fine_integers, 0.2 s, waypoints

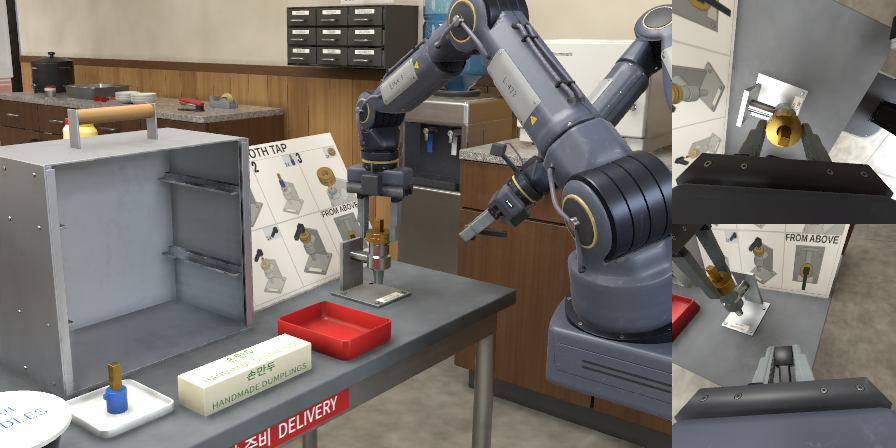R 481 -125 109, 67 31 -68, 42 -91 0, 23. L 568 39 125, 0 0 -100, -97 -25 0, 49. Base. Camera -307 1131 486, 65 -72 -24, -74 -67 0
48070,-12509,10865,-26649,-5796,-11666,2345,56818,3898,12521,-24830,19196,33,4892,0,0,0

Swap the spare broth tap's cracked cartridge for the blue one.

48070,-12526,10868,-26646,-5793,-11664,0,56793,3966,12545,-27190,15672,60,6392,1,11,3
